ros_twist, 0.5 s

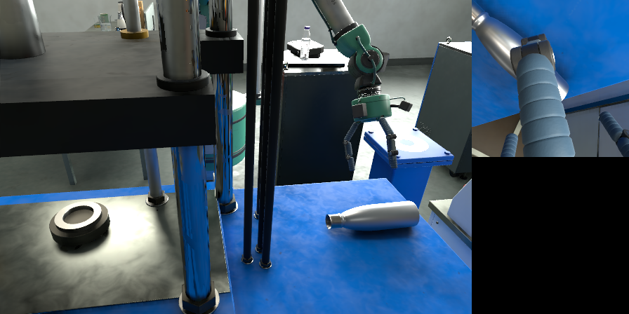R 664 440 135, 50 7 -86, -86 -2 -51, 128. Camera 1440 -71 644, -86 12 -49, 13 99 0

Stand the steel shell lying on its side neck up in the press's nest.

twist: {linear: {x: 0.039, y: -0.009, z: -0.070}, angular: {x: -0.06, y: -0.08, z: -0.06}}
gripper: {position: 0.128}
